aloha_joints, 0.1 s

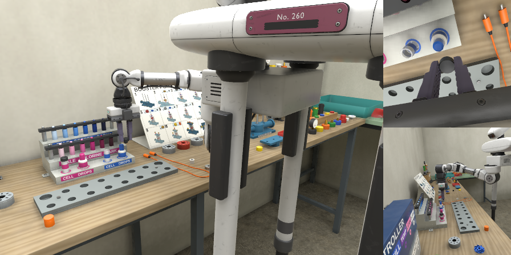R joints 54 103 -81 112 -74 93 -110, 684 30 963, -1 0 -100, -18 -98 1, 22. Torso joints 588. Base. Camera -190 576 1292, 67 -69 -28, -72 -69 0
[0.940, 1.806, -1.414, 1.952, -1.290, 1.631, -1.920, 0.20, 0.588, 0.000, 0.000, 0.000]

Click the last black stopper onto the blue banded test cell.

[0.799, 1.811, -1.441, 1.860, -1.305, 1.627, -1.930, 0.00, 0.588, 0.000, 0.000, 0.000]
